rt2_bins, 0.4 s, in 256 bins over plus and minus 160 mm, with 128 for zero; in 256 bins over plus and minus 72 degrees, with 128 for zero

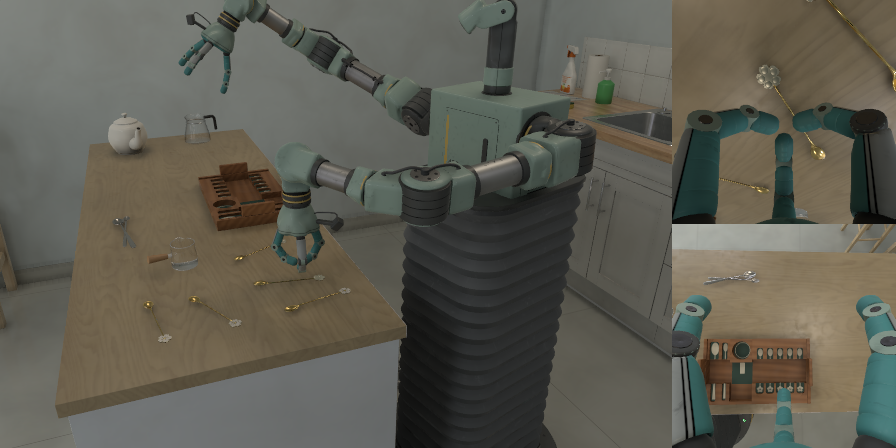R 478 -680 1336, 55 -18 -81, -62 -74 -26, 142, tips 0 -82 147, 71 41 147, -71 41 147. L 527 -80 1002, 0 0 -100, 41 91 0, 15, tips 0 18 131, 12 -7 130, -12 -7 130. Base. Camera 1084 877 1598, -51 -75 -41, -82 57 -1

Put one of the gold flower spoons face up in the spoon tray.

0 128 128 128 128 128 128 0 128 128 128 128 128 128 128 128 128 128 128 123 128 128 128 218 128 130 130 134 125 131 122 125 131 128 128 128
